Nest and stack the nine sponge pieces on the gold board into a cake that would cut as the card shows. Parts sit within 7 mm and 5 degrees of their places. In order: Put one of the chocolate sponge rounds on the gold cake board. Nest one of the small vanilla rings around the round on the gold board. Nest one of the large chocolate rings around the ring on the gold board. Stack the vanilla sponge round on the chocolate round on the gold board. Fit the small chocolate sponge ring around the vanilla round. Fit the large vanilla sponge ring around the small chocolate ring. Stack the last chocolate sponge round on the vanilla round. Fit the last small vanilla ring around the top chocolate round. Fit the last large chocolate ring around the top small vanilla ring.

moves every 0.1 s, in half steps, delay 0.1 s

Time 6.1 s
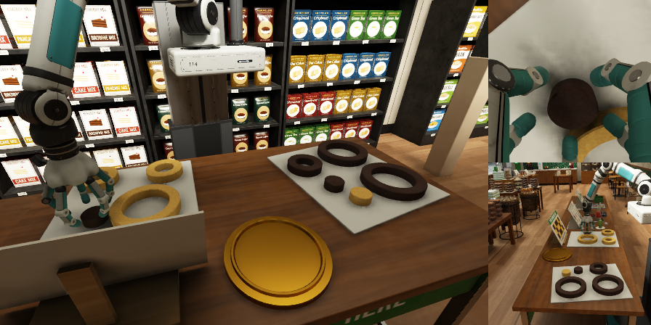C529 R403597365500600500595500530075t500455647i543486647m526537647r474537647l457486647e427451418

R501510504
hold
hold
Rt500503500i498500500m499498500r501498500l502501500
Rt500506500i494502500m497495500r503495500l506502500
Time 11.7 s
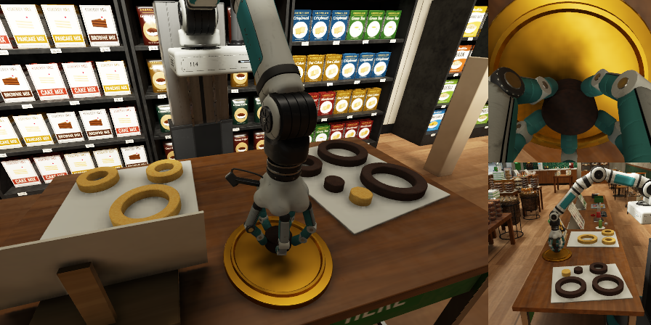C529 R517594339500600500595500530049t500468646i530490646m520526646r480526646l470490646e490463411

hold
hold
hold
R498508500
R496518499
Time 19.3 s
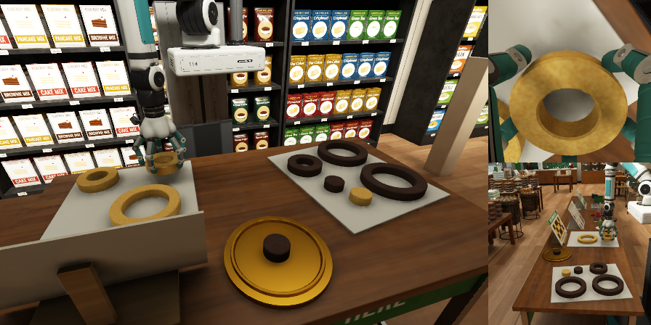C529 R436591418500600500599500514114t500432647i558480646m537550647r462551647l441480646e440428430

R580482432
R582486432
R583488430
R582492432
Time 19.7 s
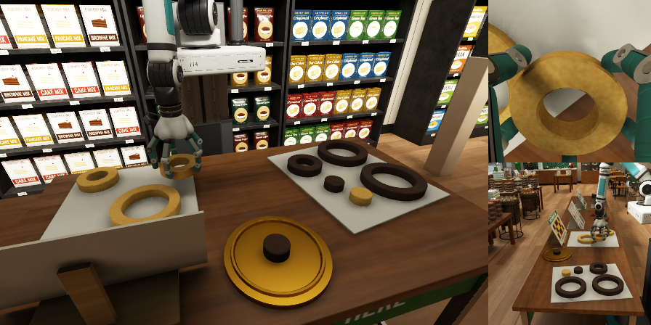C529 R453587403499600501599501515114t500432647i558480646m537550647r463551647l441480646e456426428

R582494432
R580494432
R579494430
R579496430
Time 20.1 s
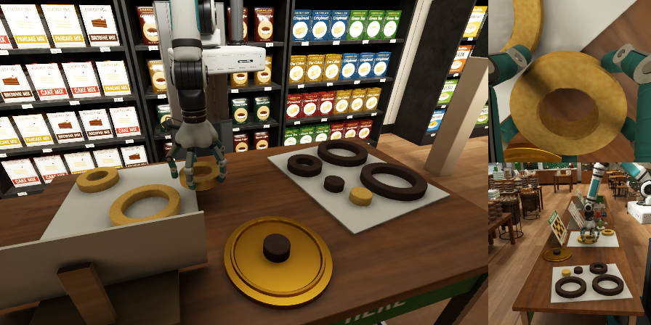C529 R472586388499600501599501514113t500432647i558480646m537550647r463551647l441480646e468429426

R579496428
R577498427
R573498426
R572500424
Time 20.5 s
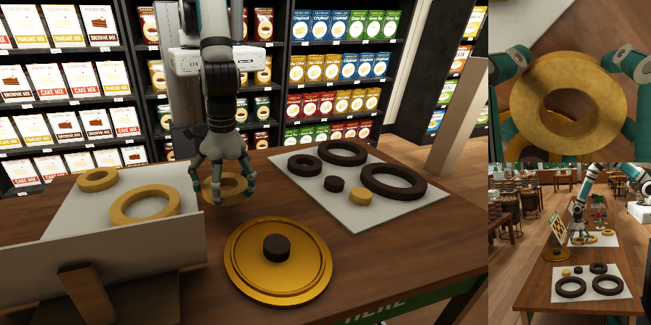C529 R490585371499600501599500515113t500431647i558480646m537550647r463551647l441480646e477435422

R572502422
R568504419
R564506421
R554508429
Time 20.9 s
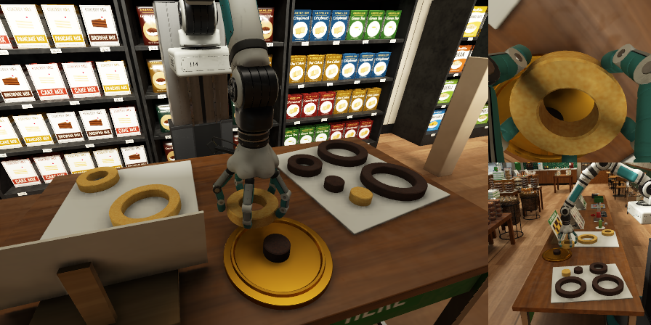C529 R506586353500600501599500515113t500431647i558480646m537550647r463551647l442480646e485446416

R541508443
R526510462
R512510478
R504504491
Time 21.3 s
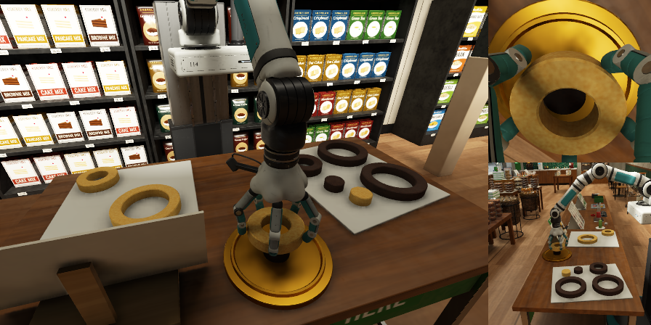C529 R516589340500600501599500515113t500431647i558480646m537550647r463551647l442480646e489459412

hold
hold
hold
hold
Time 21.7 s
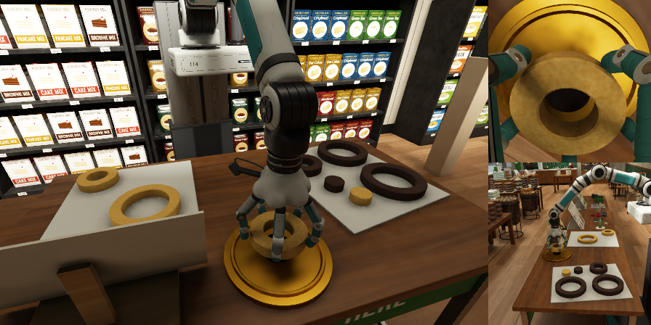C529 R517590339500600500599500515113t500431647i558480646m537550647r463551647l442480646e490460411

hold
R496496501
hold
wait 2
R498504500
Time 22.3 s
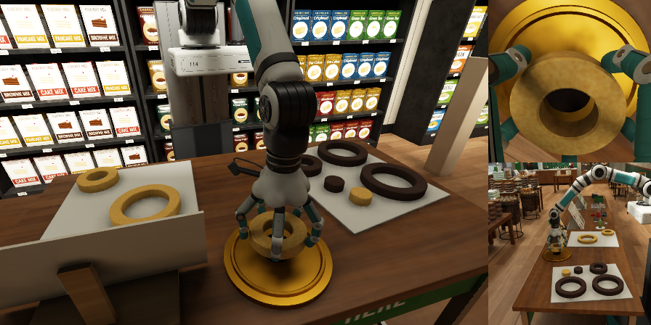C529 R516590339500600500599500515113t500431647i558480646m537550647r463551647l442480646e489460412

R498512500
R498516500
R498516502
R497520504
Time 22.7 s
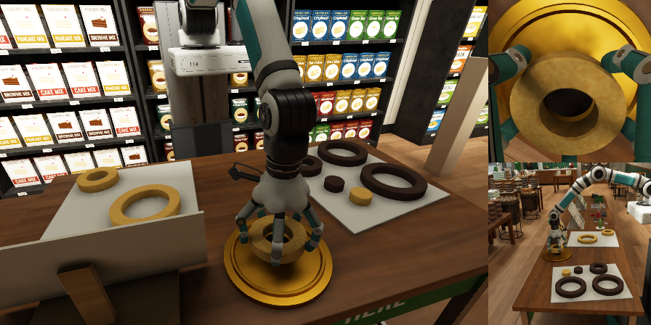C529 R517593339500600500599500515113t500431647i558480646m537550647r463551647l442480646e490462411

R498522502
R498522502
R498520502
R498514502
